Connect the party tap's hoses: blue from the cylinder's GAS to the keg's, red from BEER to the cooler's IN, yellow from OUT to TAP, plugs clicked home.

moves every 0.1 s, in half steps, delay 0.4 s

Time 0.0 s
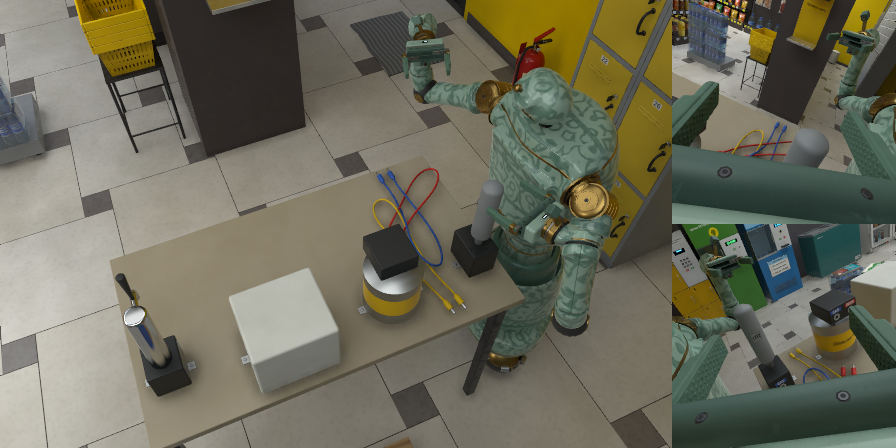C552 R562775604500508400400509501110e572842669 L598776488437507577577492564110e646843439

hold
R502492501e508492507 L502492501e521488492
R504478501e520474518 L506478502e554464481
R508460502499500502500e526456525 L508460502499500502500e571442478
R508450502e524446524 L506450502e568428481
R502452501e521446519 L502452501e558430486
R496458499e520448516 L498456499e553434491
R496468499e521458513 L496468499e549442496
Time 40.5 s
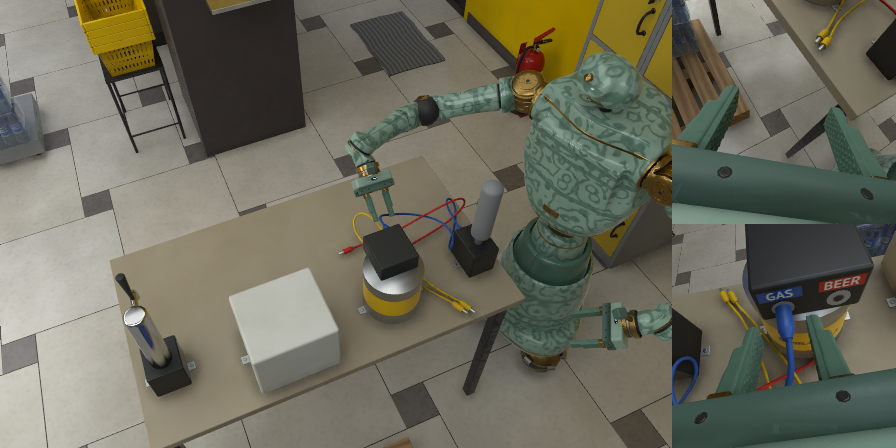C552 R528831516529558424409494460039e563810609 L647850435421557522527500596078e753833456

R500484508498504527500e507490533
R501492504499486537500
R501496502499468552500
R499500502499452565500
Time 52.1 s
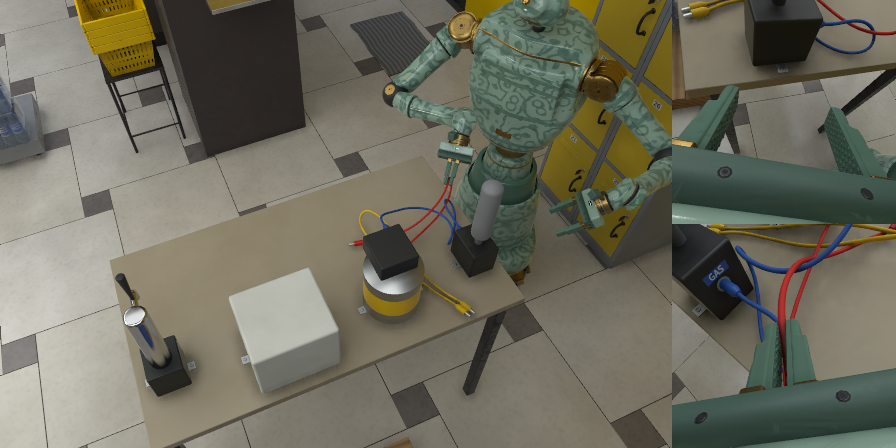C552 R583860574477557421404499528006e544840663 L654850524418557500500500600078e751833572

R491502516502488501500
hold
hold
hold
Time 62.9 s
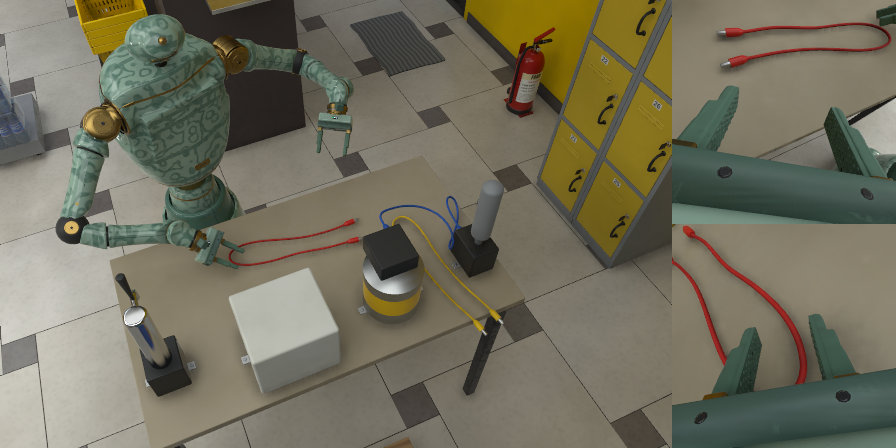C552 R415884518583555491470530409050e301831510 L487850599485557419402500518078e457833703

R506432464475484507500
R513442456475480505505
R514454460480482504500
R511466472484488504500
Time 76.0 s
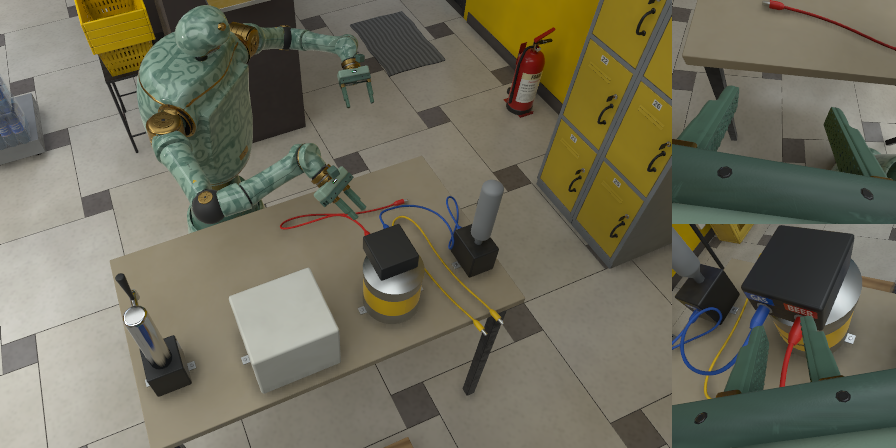C552 R510820511568557455445500417030e410797500 L513850659521557421403500475078e441833741

hold
R500500500
R498502499
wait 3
B502503504
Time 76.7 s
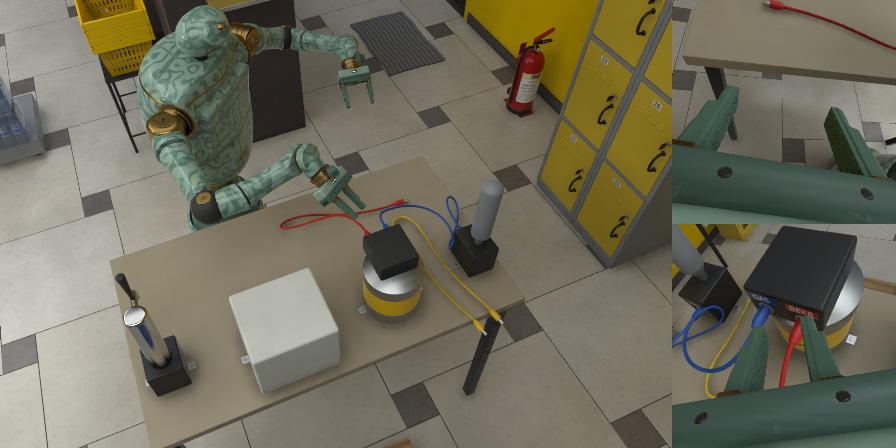C552 R510820511569557457447500415030e409796499 L513850659521557421403500474078e441833741

B506510514
B511520528
B515529540
B518536548
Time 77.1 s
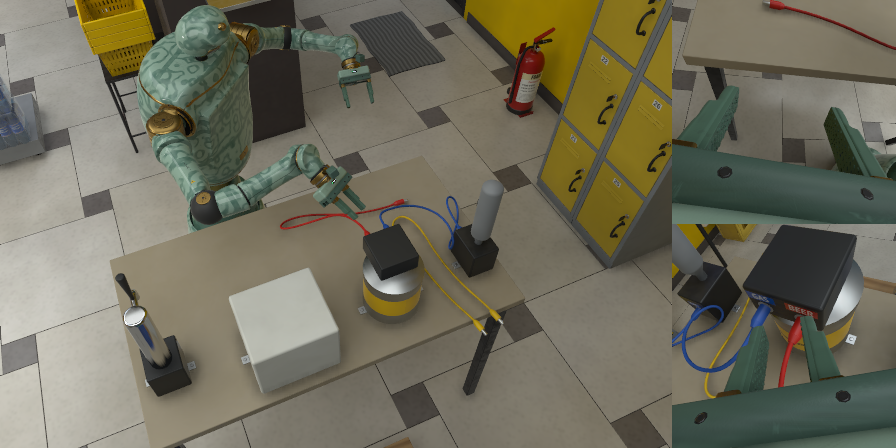C552 R510820511569558457447500415030e409797499 L513850660521557421403500474078e441833741

R501498502 B520539551
B519537550
B517533544
B514526534
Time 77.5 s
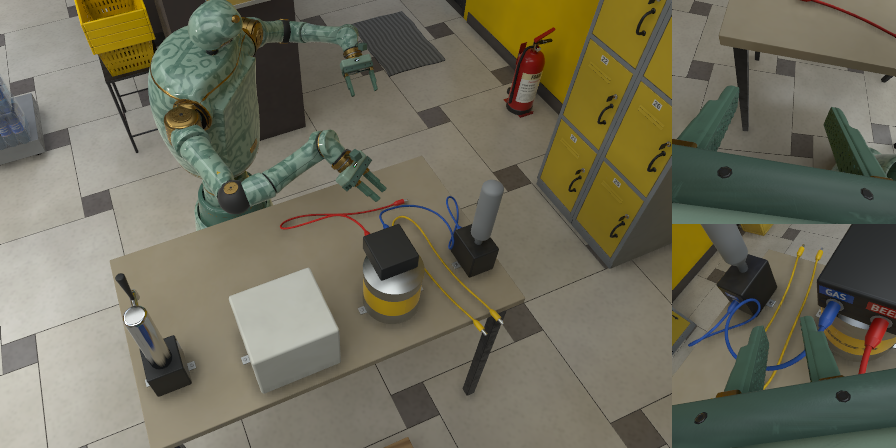C552 R529820532573558464456500410030e426797508 L518850680528557423406500465078e439833752

B509515521
hold
hold
hold
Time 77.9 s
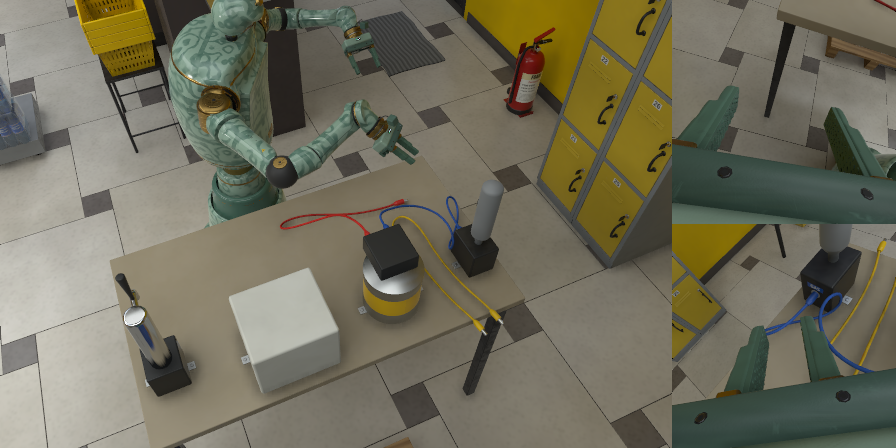C552 R552820564577558473467500405030e456797530 L522850709538557427411500454078e433833772

hold
hold
hold
hold
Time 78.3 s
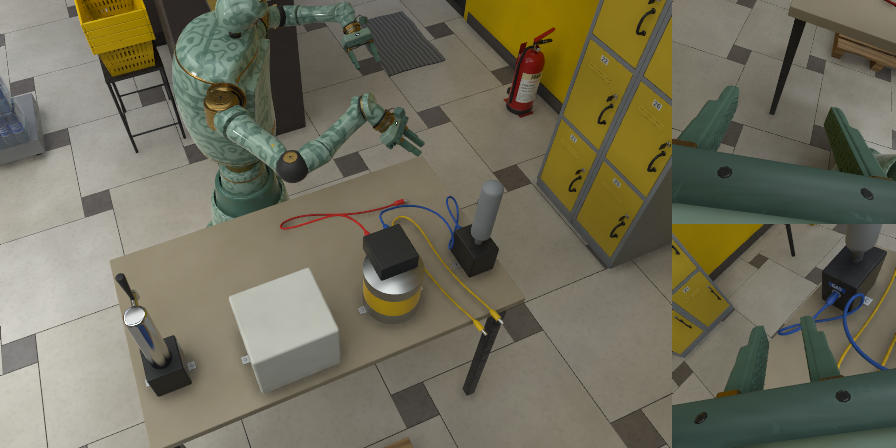C552 R557820573578558476471500404030e463797536 L522850717541557429413500450078e432833777

hold
hold
R491520502500492500505
R482546503500482500514
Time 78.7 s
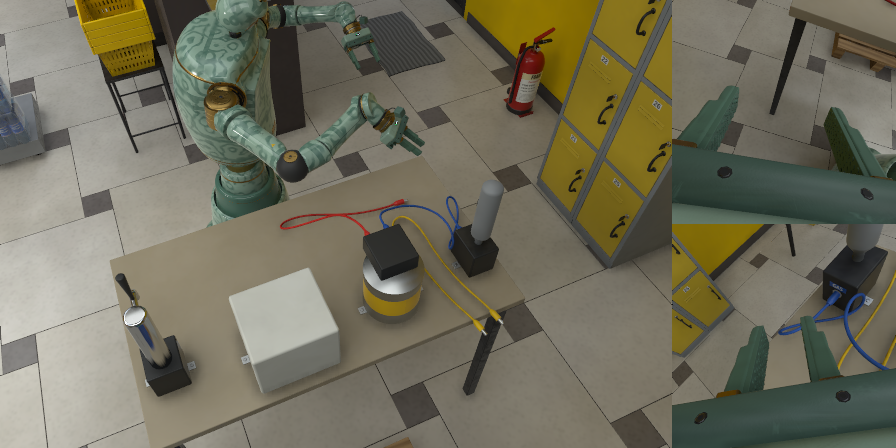C552 R557820573578558476471500404030e463797536 L522850717541557429413500450078e432833777

R474568503500472500500
R467582505498466499509
R465588506499464498500
R465588506501464498509
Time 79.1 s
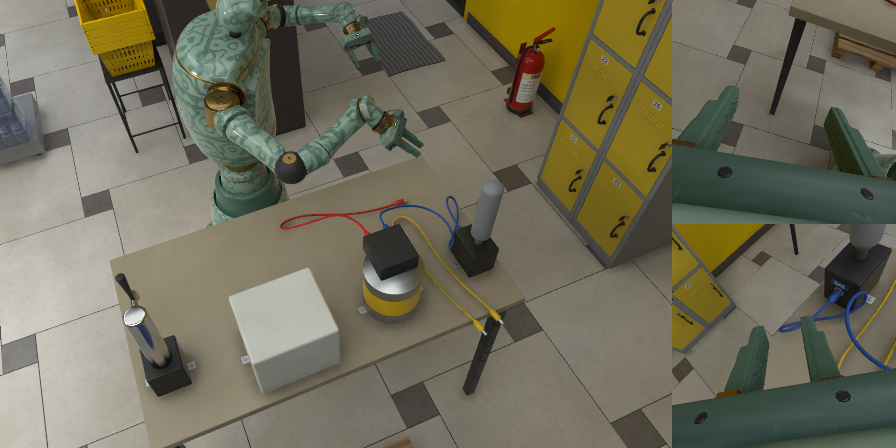C552 R556823573579558479475500403043e462797535 L522850717541557429413500450078e432832777

R465590506500464500500
R465590506500464500509
R463590506500464500500
R463586504500464500505
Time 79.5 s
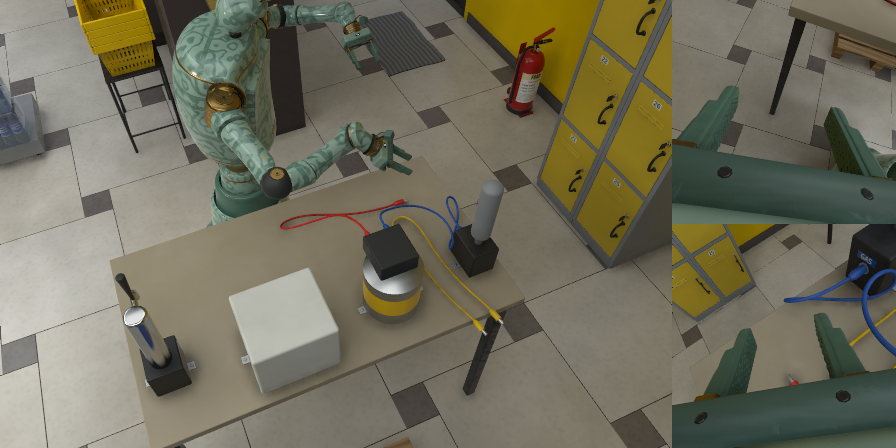C552 R549841575582557499499500400062e452805527 L522850717541557429413500450078e432833777

R470572503500470500500
R476552503500480500500
R487526502500490500500
R496508501500496500500
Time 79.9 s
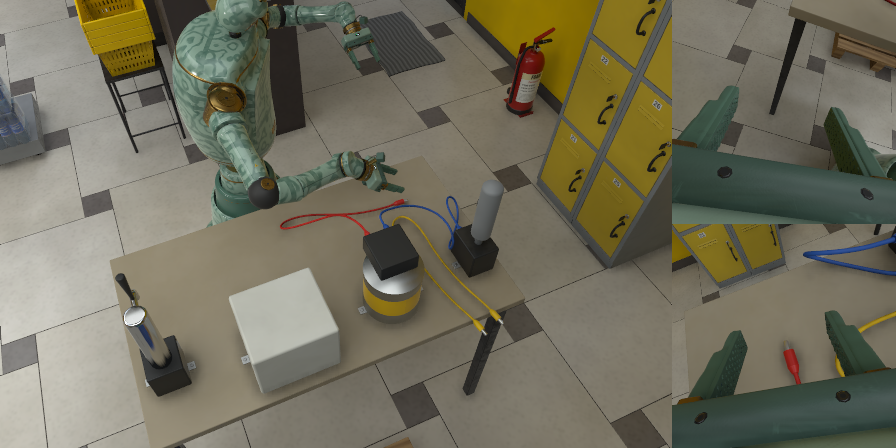C552 R541861576579558522526500404076e443810523 L522850717541557429413500450078e432833777

hold
hold
R513522504499502502460
R526546510499502504460
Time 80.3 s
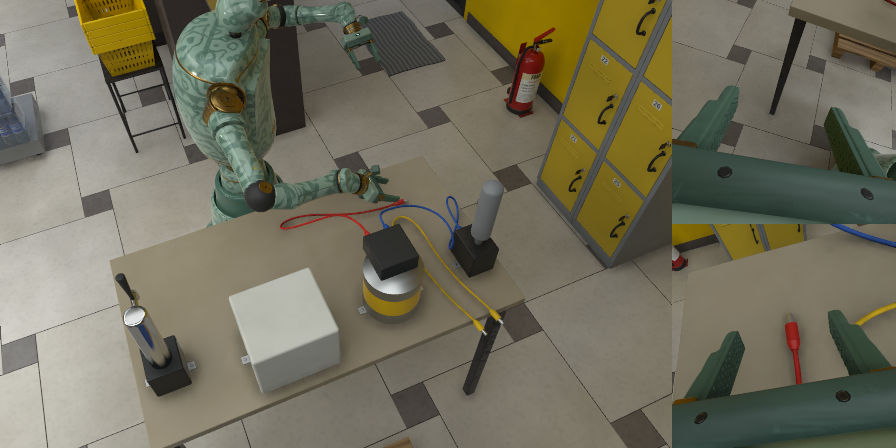C552 R537870577576557532539500408076e440812522 L522850717541557429413500450078e432833777

R532560512499502504460
R528564511499502502485
R517556507
R508542502
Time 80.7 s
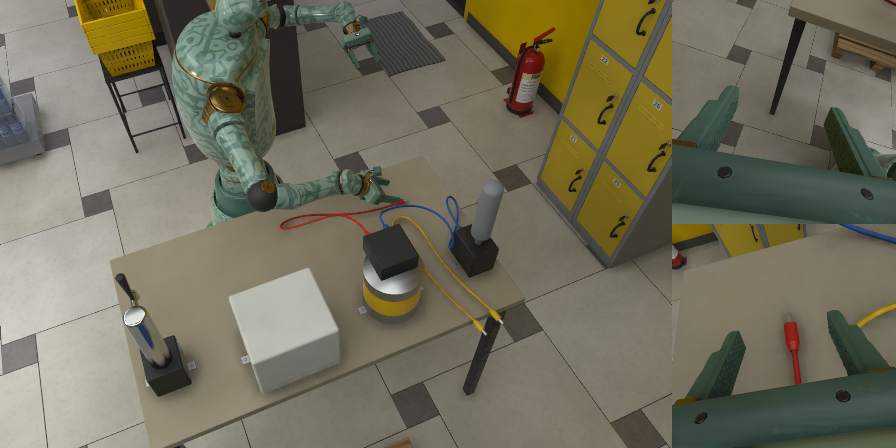C552 R539874577575558531538500408059e441813523 L522850717541557429413500450078e432832777

R502522501
R500506500
hold
hold
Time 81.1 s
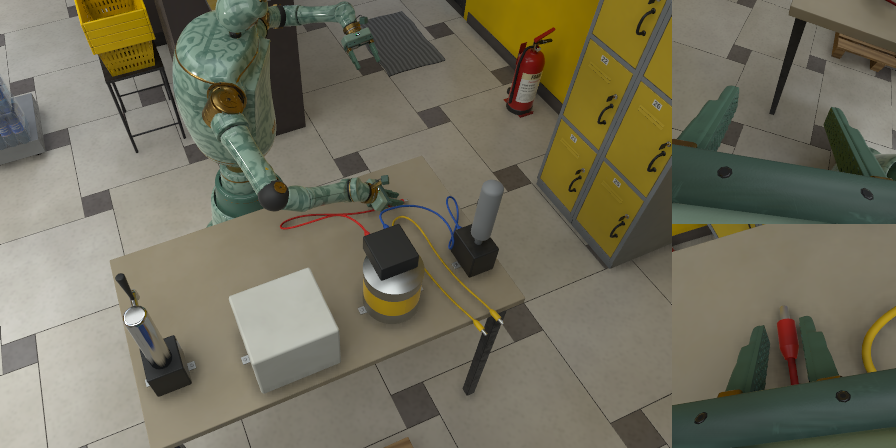C552 R544886579574559531538500407028e448820529 L522850717541557429413500450078e432832777

R500500500500500500471
hold
hold
R498498499
hold
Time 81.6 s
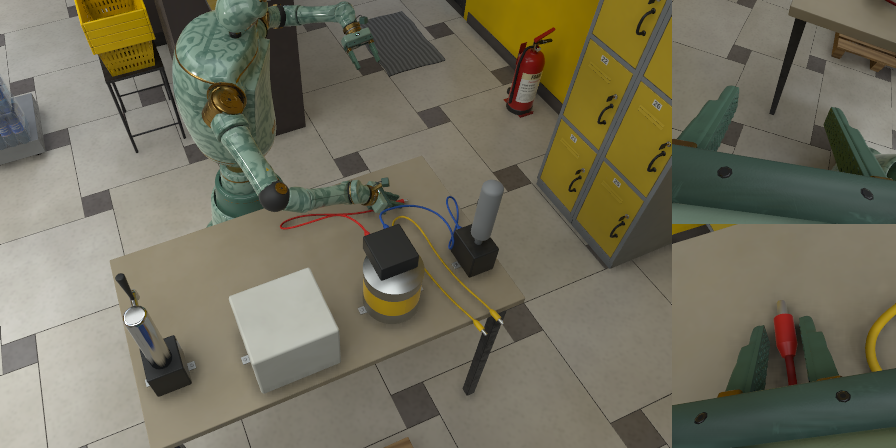C552 R545889579575559530538500407028e448823531 L522850717541557429413500450078e432832777

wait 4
R500498500
hold
hold
R496472499
R492442498
R492420498
R494406498
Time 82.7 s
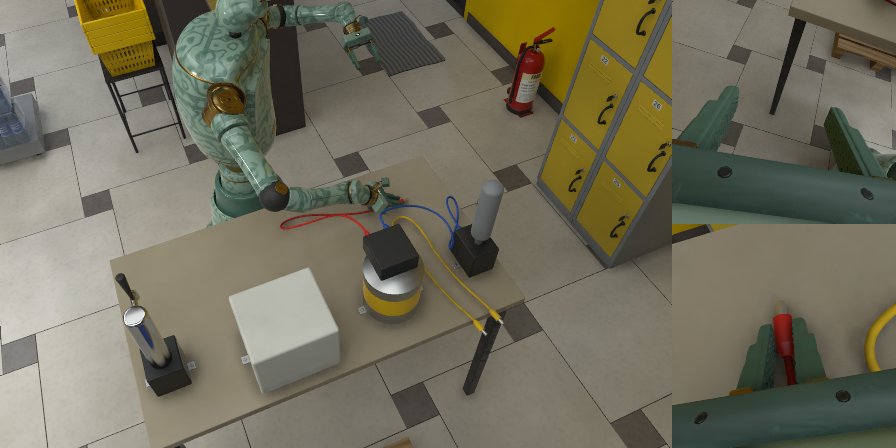C552 R545889579575559530538500407016e448822531 L522850717541557429413500450078e432833777

R498396499
R499392502
R499392502
R500392500
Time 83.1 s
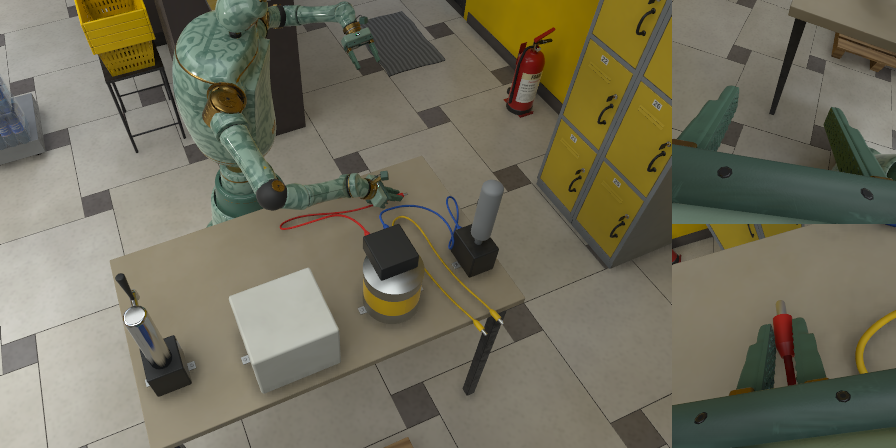C552 R544878579575559530537500407016e447816527 L522850717541557429413500450078e432833777

R500392500
R500396500
R499414502
R498438501
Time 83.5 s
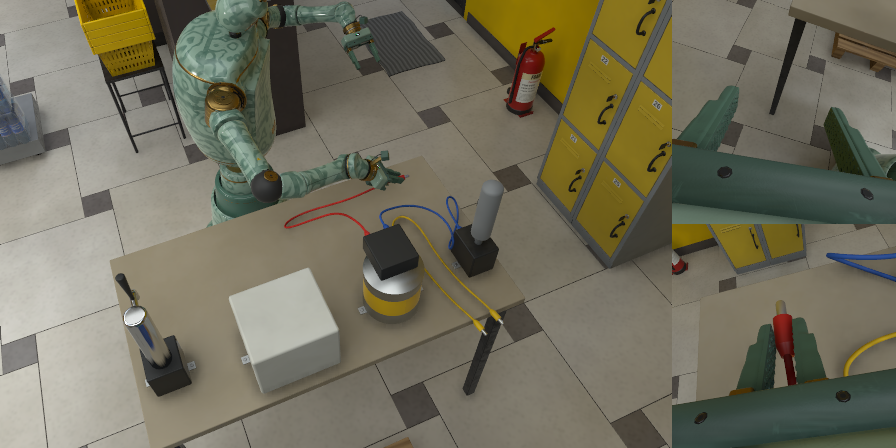C552 R543858579575559530537500407016e445802523 L522850717541557429413500450078e432833777

R500466500
R500486500
hold
hold
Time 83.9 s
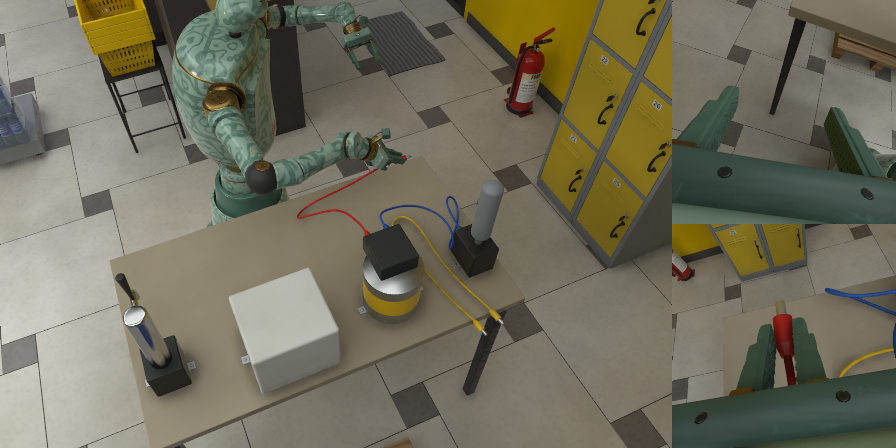C552 R543834579574560530538500407016e444791521 L522850717541557429413500450078e432833777

B500500499
B499499492
B497497480
B495495466
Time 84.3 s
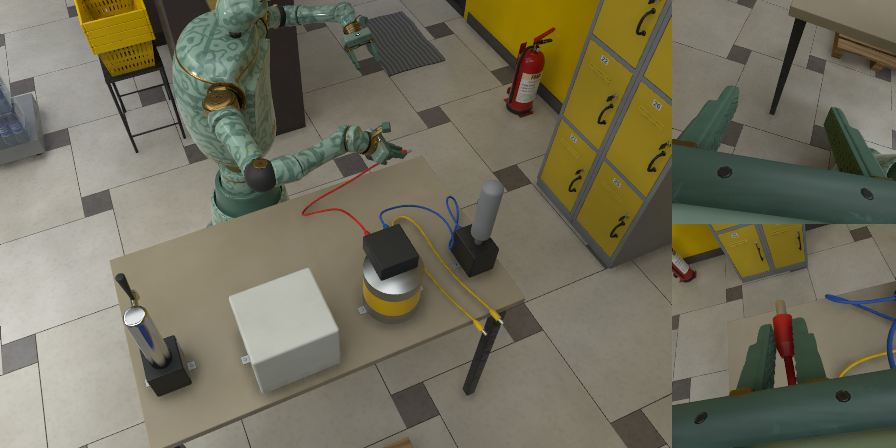C552 R543830579574560530538500407016e443790521 L522850717541557429413500450078e432833777

B493494452
B491493441
B490491435
B489490431
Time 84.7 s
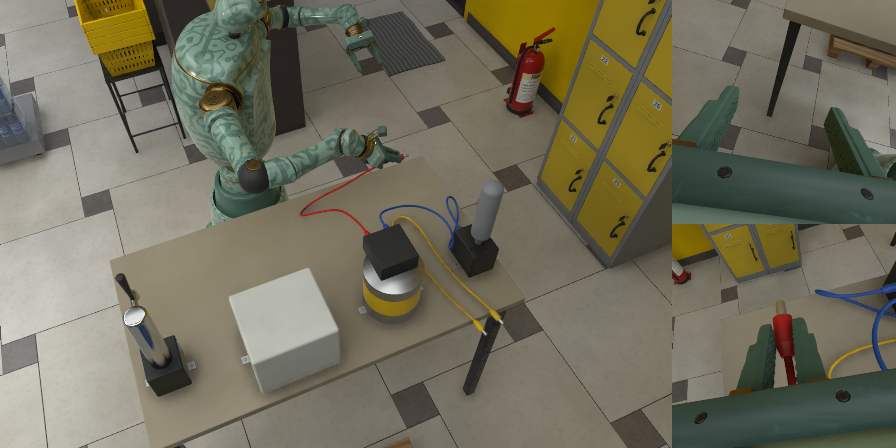C552 R539830572576560527534500406016e439790519 L524850711538557427411500454078e435833775

B489491429
B490491430
B490492437
B491493445
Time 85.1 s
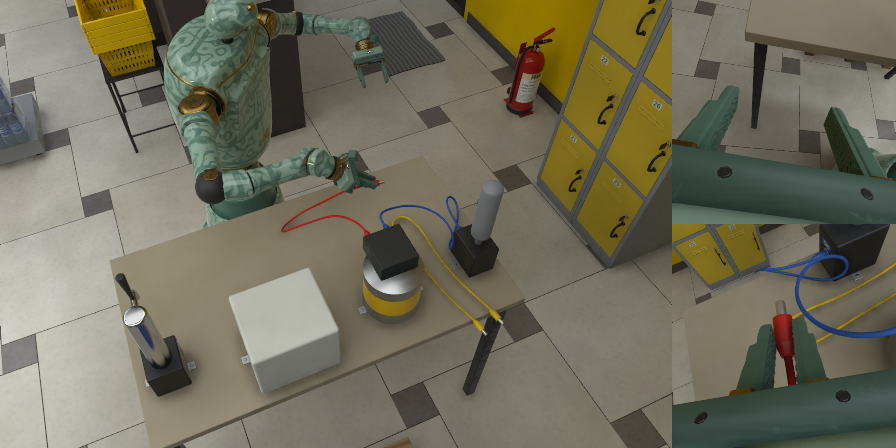C552 R518830544579560513516500401016e411790511 L528850684524557421404500471078e451833764

B494494456
B496495469
B497498484
hold
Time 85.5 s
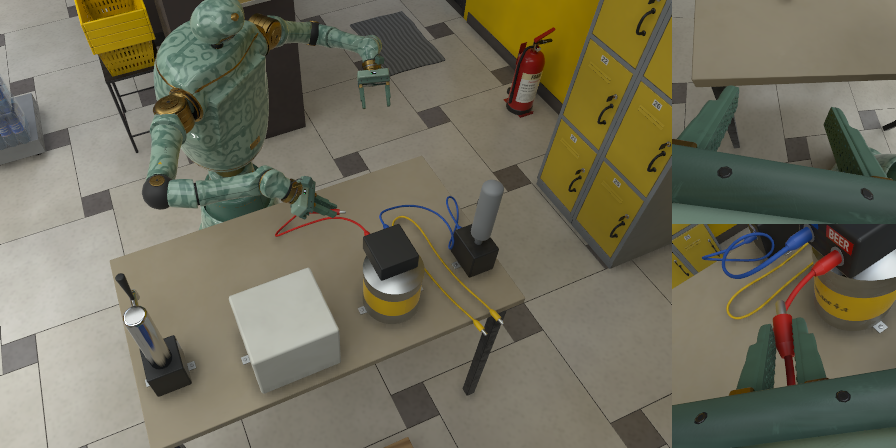C552 R488830519580560497496500400016e377790508 L527850653507557418400500491078e468832747

hold
hold
hold
R498500499
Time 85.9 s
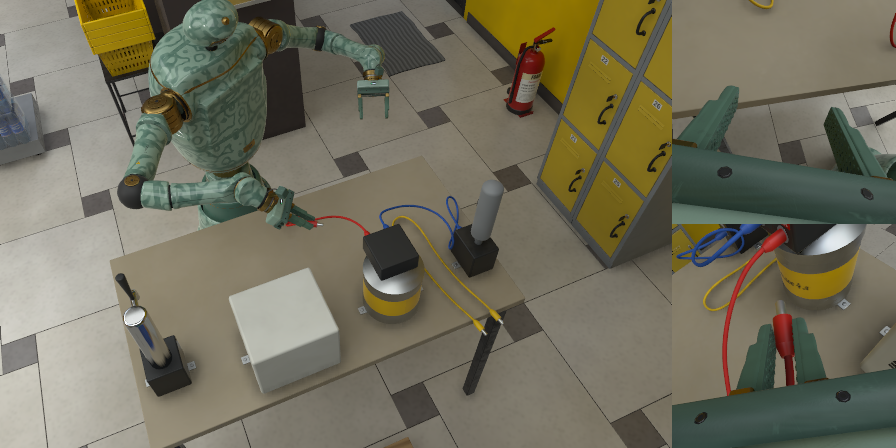C552 R475830510580559490488500401016e360790509 L524850642501558418400500499078e474832738

hold
hold
hold
hold
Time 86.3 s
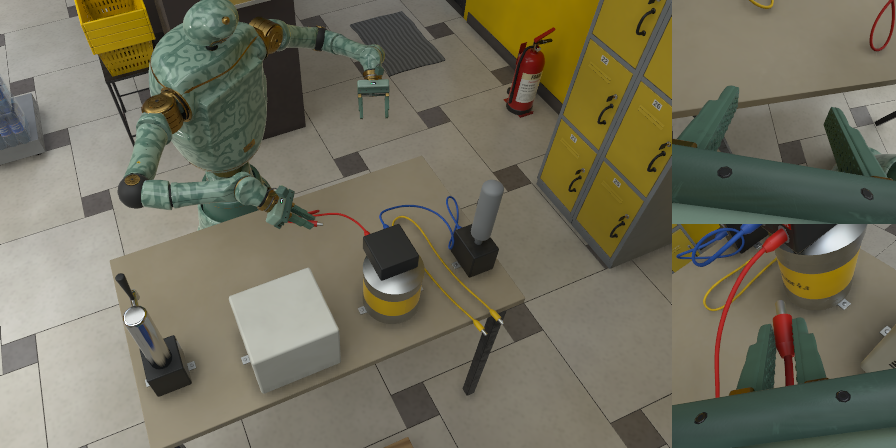C552 R476830511580559490488500401016e360790509 L524850642501557418400500499078e474833738

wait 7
R494514519500502500500
R489532538501508502500
R482550553503514503500
R475562557504518501500
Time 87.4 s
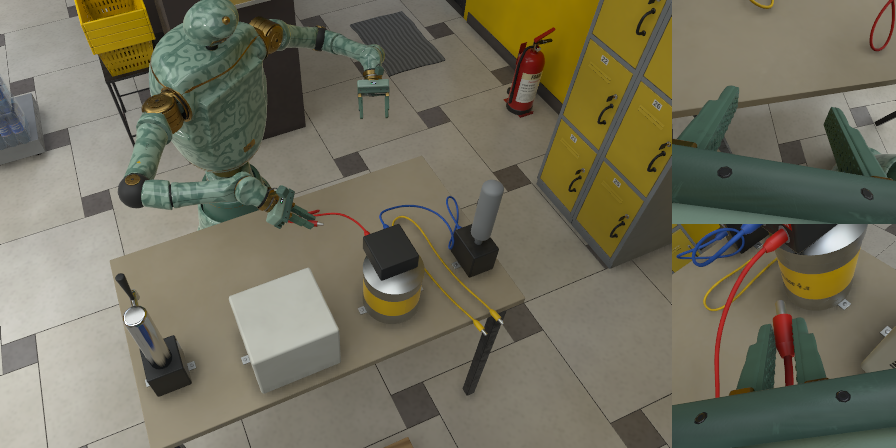C552 R476830511580560490488500401016e360790509 L524850642501557418400500499078e474833738

R467568540504526499500
R461564513507532498500
R458558487507534498500
R455552468504536499500
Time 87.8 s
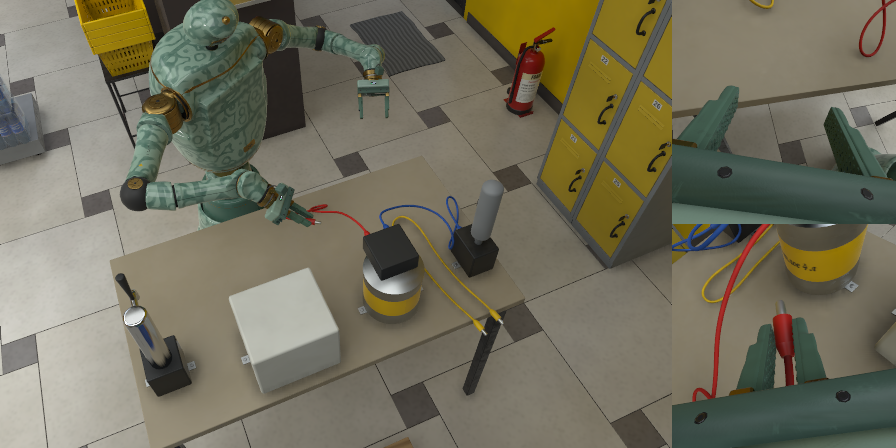C552 R474836518578561486482501402016e361793509 L524850642501557418400500499078e474833738

R452548452502536499500
R451546441502534499500
R445544431500534500500
R441540426499534502500
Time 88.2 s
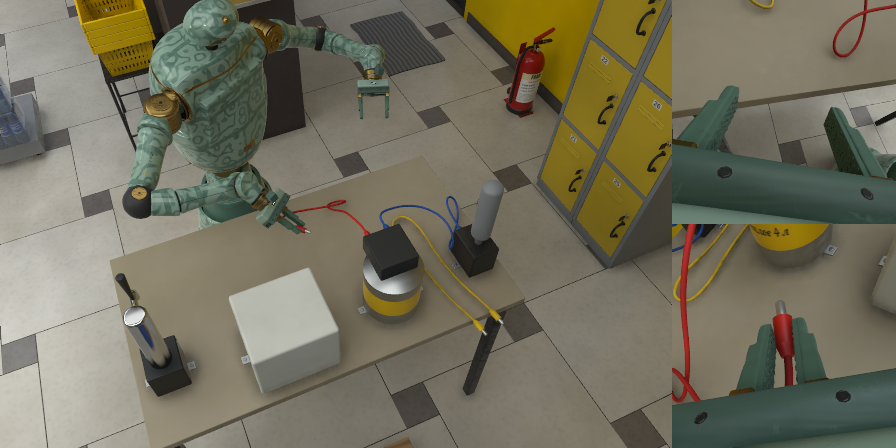C552 R465850521574560471461505408016e359802509 L524850642501557418400500499078e474833738

R438536423499534502500
R436534422497534503500
R434530426495532503500
R435524430495530503500e482496503
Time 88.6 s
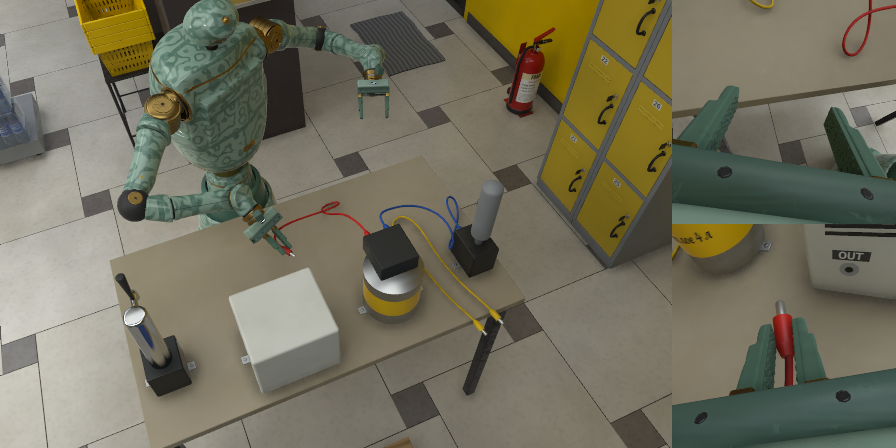C552 R453862507563560451435506424016e354806510 L524850642501557418400500499078e474832738

R439520438497528503500
R445516448497524503500
R452514457497518503500
R462510466497514503500
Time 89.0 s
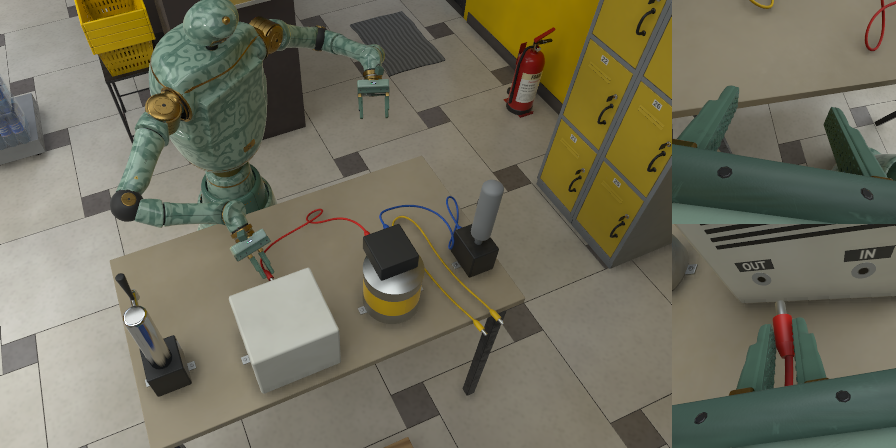C552 R441868492550560437420504440016e348808512 L524850642501557418400500499078e474833738

R479506481498510501500
R493502496
hold
hold
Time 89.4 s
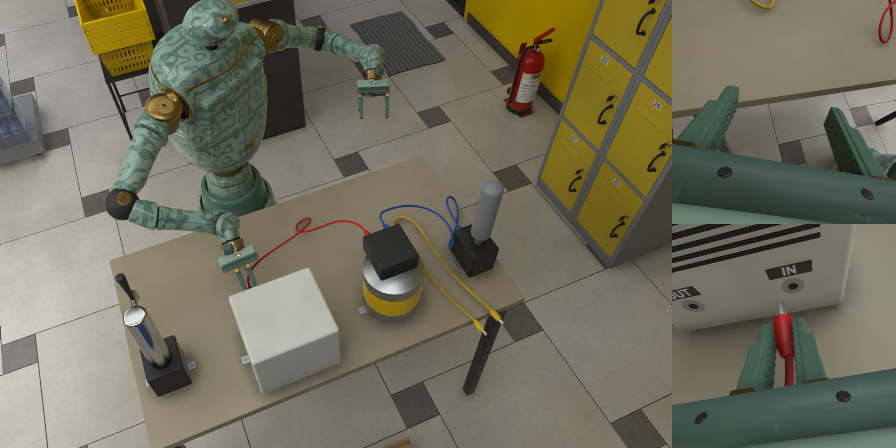C552 R428872479535559427410501457016e345807512 L524850642501557418400500499078e474832738

hold
R500498500
hold
R501502496
R508512486
R513518477499500502500
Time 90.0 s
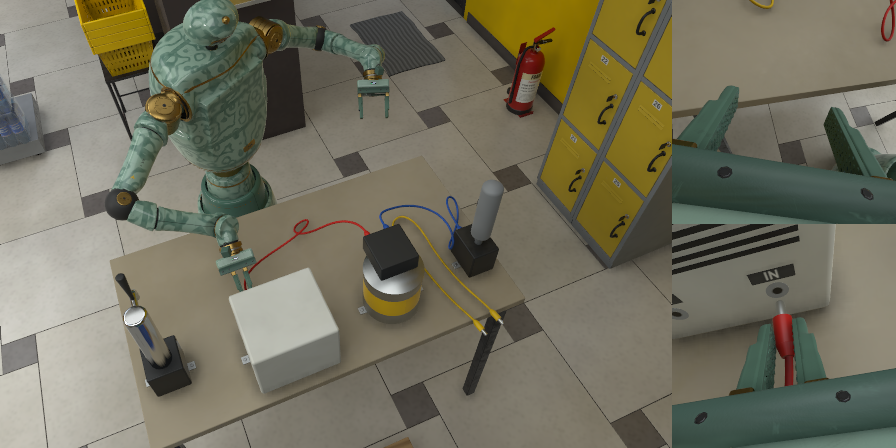C552 R427873477533558426409500460016e345807512 L524850642501557418400500499078e474832738

R514512475
R511502478
R508498479
R508498481
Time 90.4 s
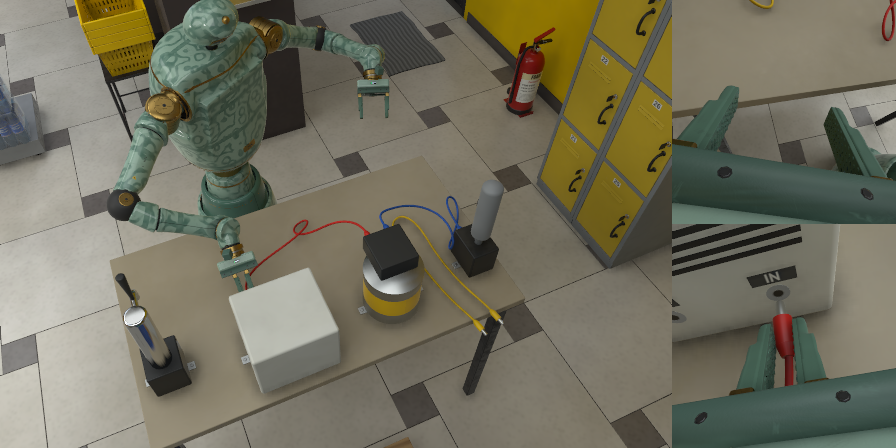C552 R428875475533558426408500460016e346808512 L524850642501557418400500499078e474832738

R509498478
R510498474
R510498474
R511498470
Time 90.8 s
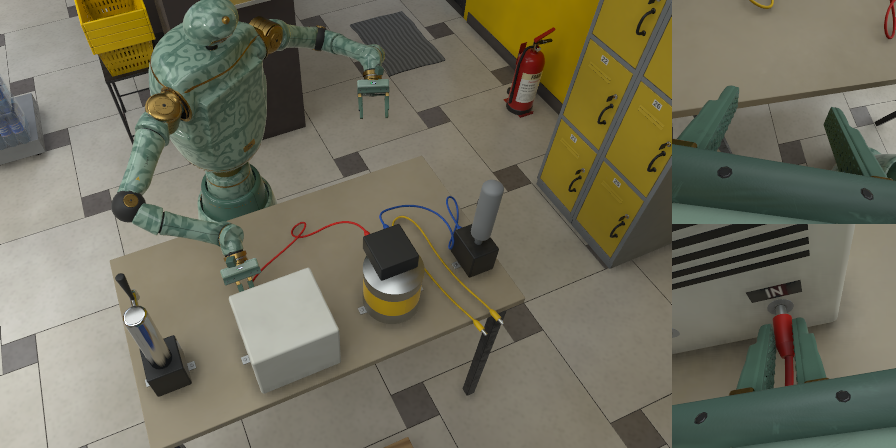C552 R430876470532559426408499460016e349809512 L524850642501557418400500499078e474832738

R509498476
R508498479
R503498489
R501498496
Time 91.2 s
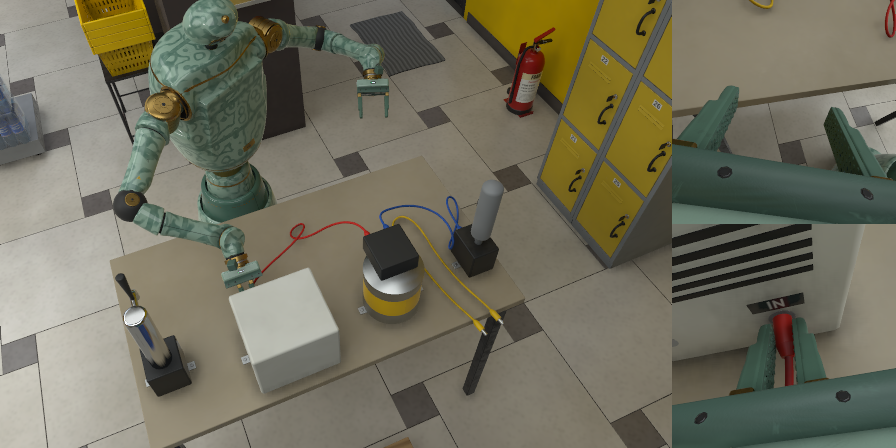C552 R431876468532560427408499460016e350809512 L524850643501557418400500499078e474832738

R499498502
R498498506
R498498506
hold
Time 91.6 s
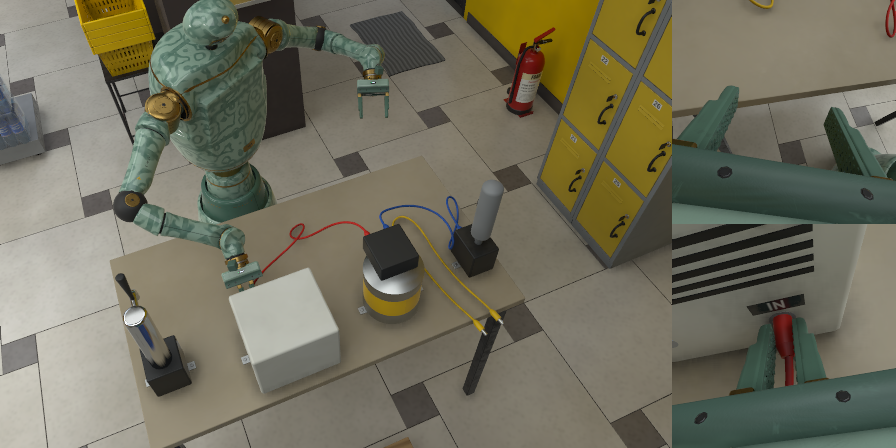C552 R431876468532560426408499460016e350809512 L524850642501557418400500499078e474832738

hold
R498498506500500500513
hold
hold
hold
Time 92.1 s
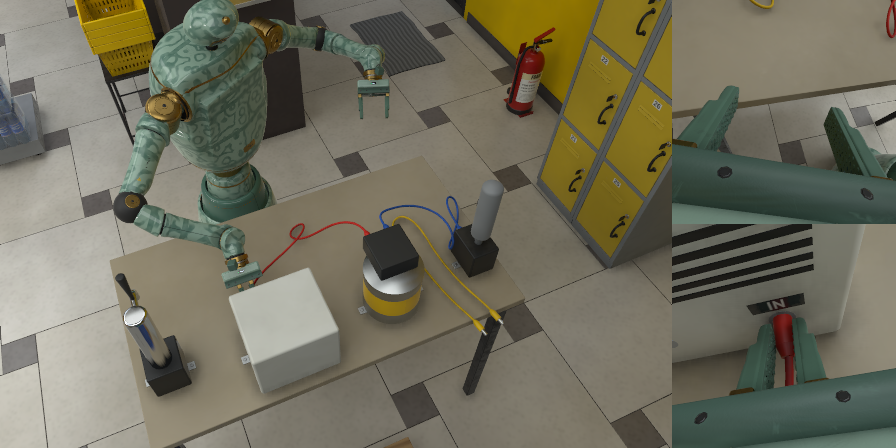C552 R431876468532558426408499460016e350809512 L524850642501557418400500499078e474832738

R496492505
R492474519
R497458537
R515454555
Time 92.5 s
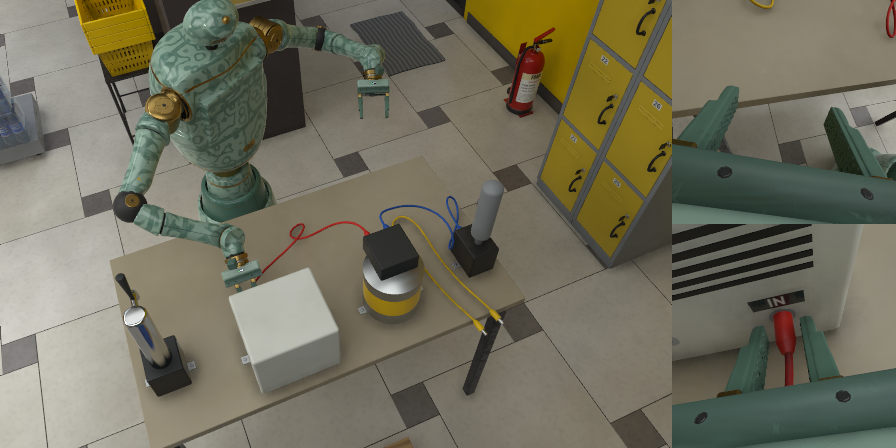C552 R431876468532558426408499460029e350809512 L524850642501557418400500499078e474832738

R538458568e527494493
R561464575
R572468574
R578470575502500499500
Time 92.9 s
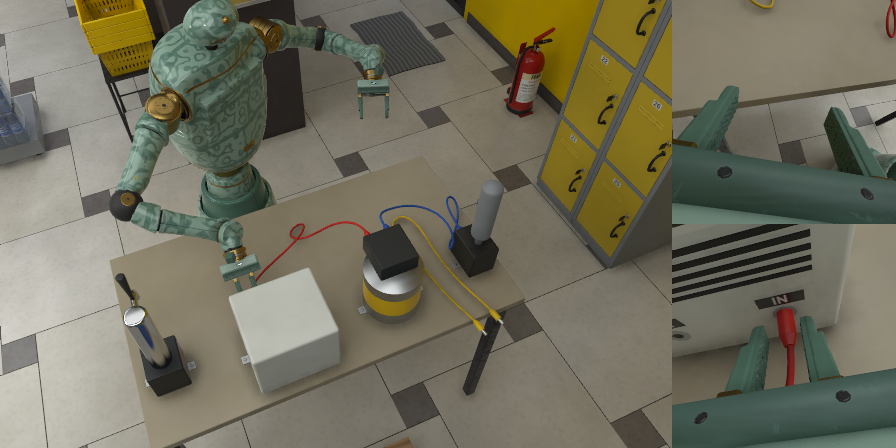C552 R430871473532558426408500460029e347807512 L524850642501557418400500499078e474832738

R576472575
R576472575
R574470574e596510514
R574470574e598508521
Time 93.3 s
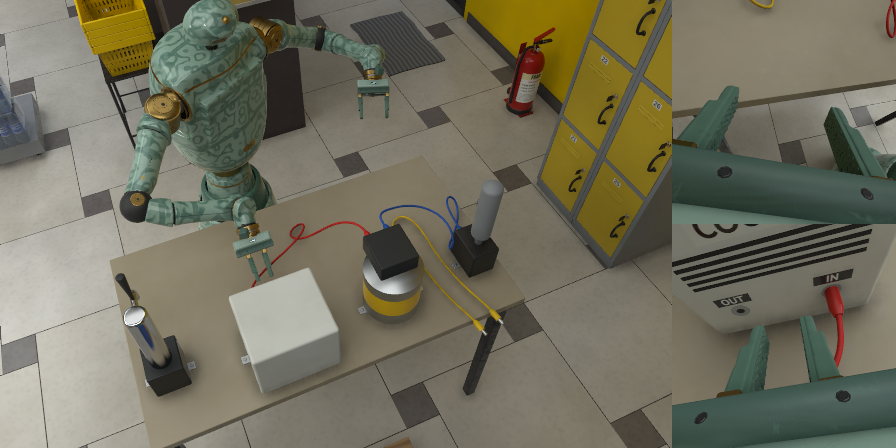C552 R440864486532558426408499460029e357808511 L524850642501557418400500499078e474832738

R574472574e596508527
R574470574e596506535
R574470574e594502541
R574470574
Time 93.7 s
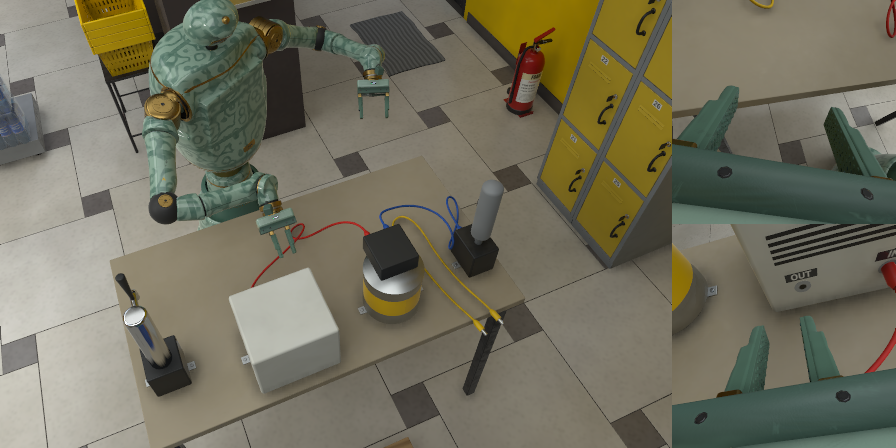C552 R458856504533559426409500460029e377812512 L524850642501557418400500499078e474832738

R567474570
R554478556502502499500
R537484538
R518492518500500500500
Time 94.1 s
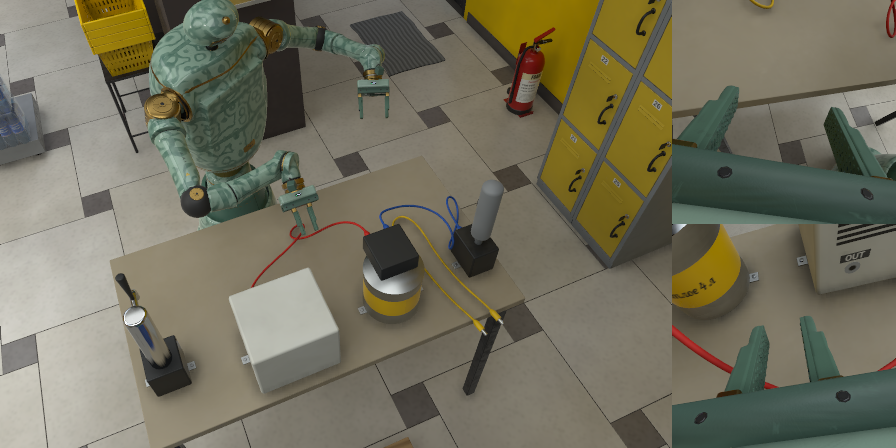C552 R475850521533558426409500460029e397813520 L524850642501557418400500499078e474833738

hold
hold
hold
hold
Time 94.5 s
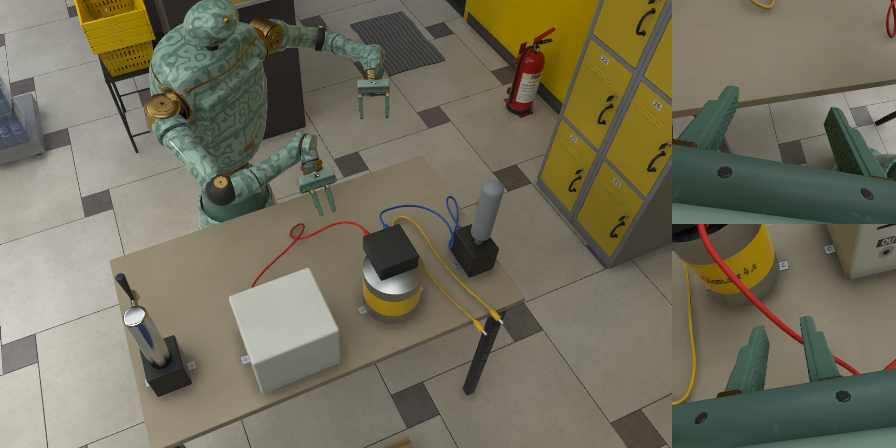C552 R486845532532559426408500461029e412812529 L524850642501557418400500499078e475833738

hold
R496500501
hold
R498500499
hold
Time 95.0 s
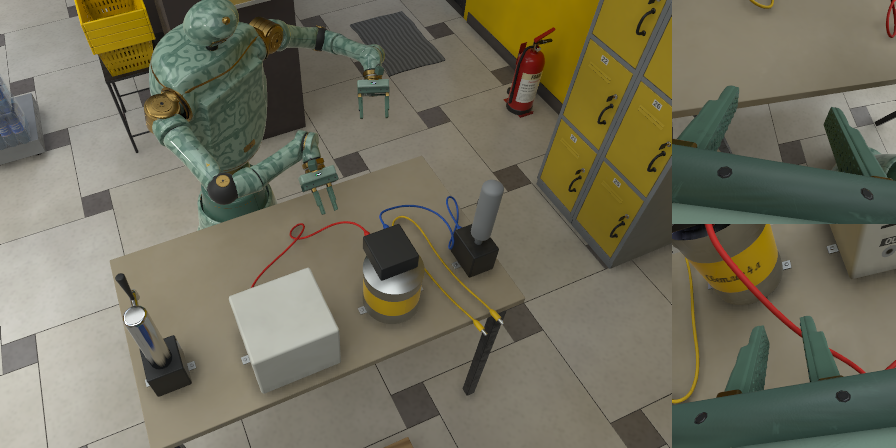C552 R487845533532559426408500460029e412812530 L524850642501557418400500499078e474833738

hold
B501502501
B504508505
B510518510
B515528516
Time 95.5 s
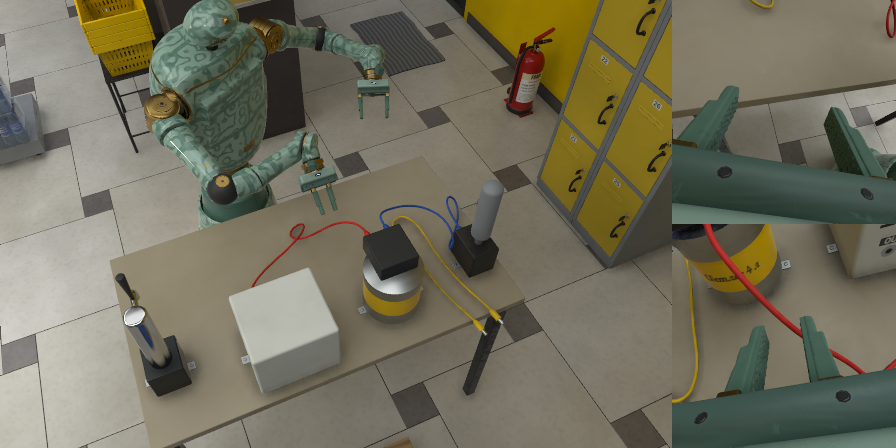C552 R487845533532559426408500460029e412812529 L524850642501557418400500499078e474833738

B519536521
B521540523
B521541523
B520538522
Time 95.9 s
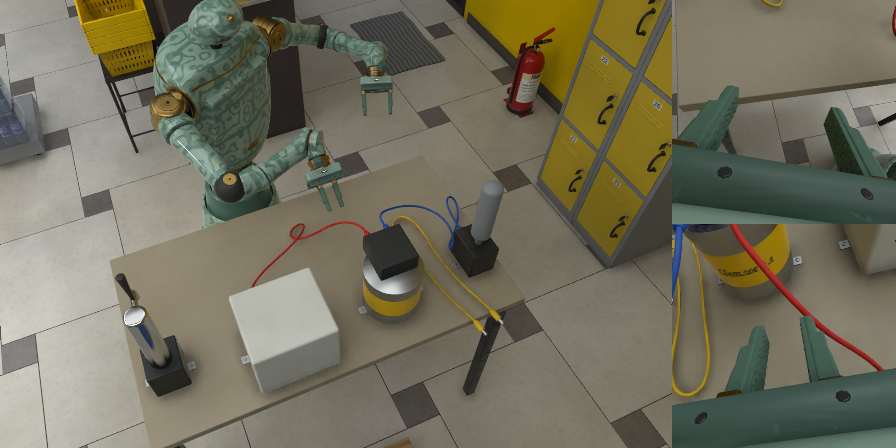C552 R494845538534559427409501458029e418812532 L530849648503557418400500496078e477833742

B518533519
B513525514
B507515508
hold
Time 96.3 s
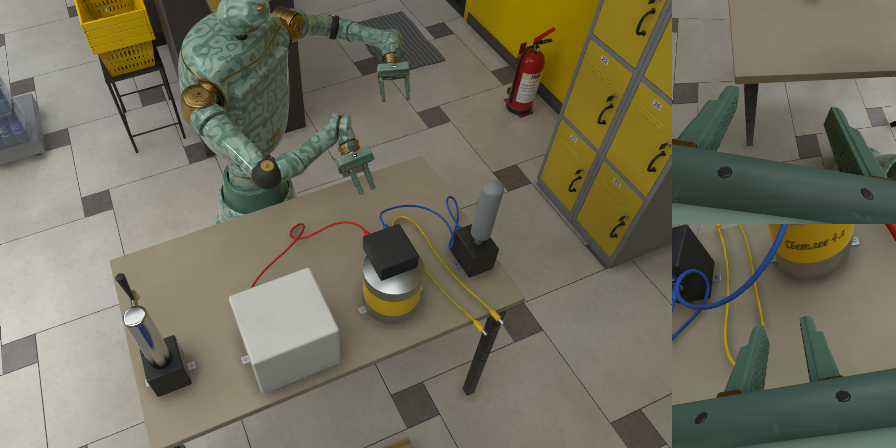C552 R519845556539559429412500452029e442812544 L547850668508557418401500490078e487833757

hold
hold
hold
hold
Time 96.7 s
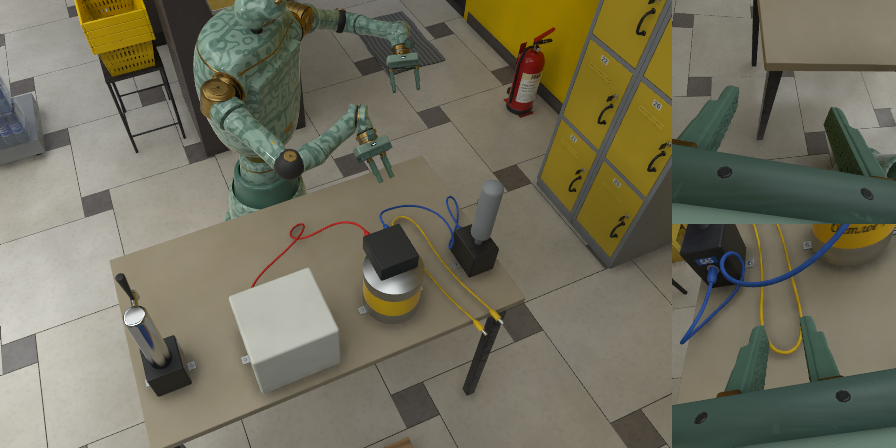C552 R532845566541559430414500449029e458812552 L555850679511557419401500486078e493833767

hold
hold
hold
hold
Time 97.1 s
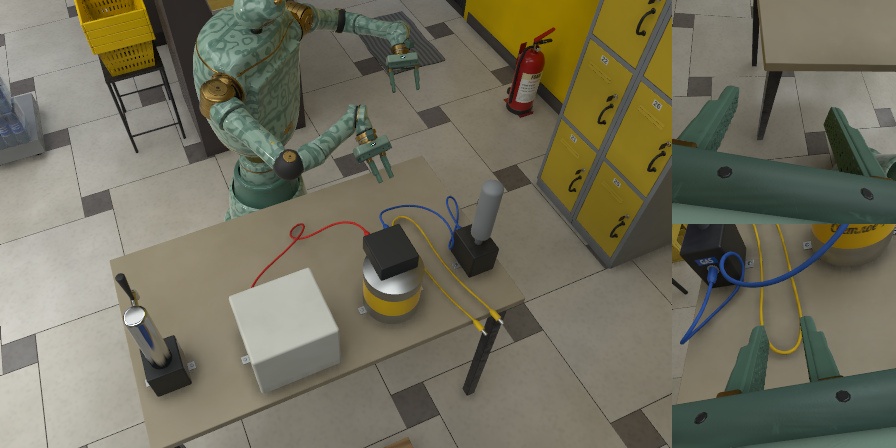C552 R532845566541559430414500449029e458812552 L555850678511557419401500486078e493833767

R514518496500496500509
R529538492498492499524
R543558488498488499500
R553572484499484498515
R557576484499482498500
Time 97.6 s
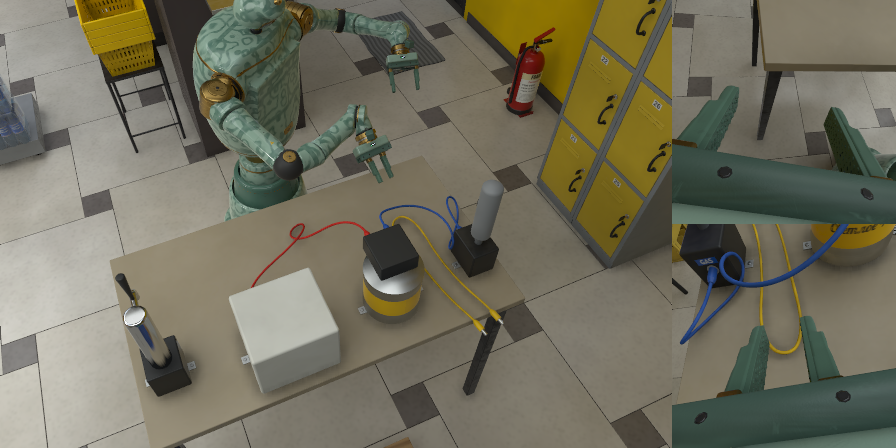C552 R531845566541559430414500449029e458812552 L555850678511557419401500486078e493833767

R557572486498482499507
R547560489501484498500
R531544493501488498500
R516522496
